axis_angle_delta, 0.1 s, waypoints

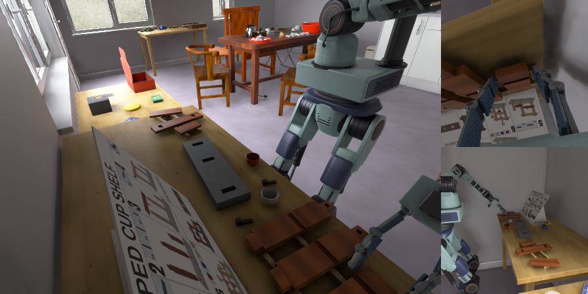R 496 472 41, 69 -6 -72, 11 99 2, 66. Base. Camera 824 525 459, -43 -73 -54, -84 54 -5

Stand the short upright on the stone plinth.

position: 0.0 0.0 0.0; gripper: 1.7
